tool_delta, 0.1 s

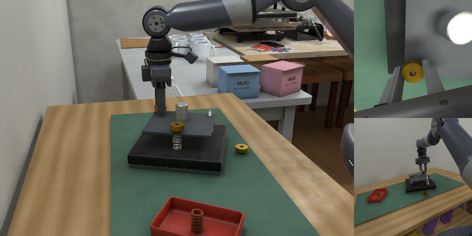R -46 337 924, 1 100 0, 16 0 -99, 31. Base. Camera 444, 0 37 93, 100 0 0

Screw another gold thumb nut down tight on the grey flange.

R500500499501500503469 B500500500
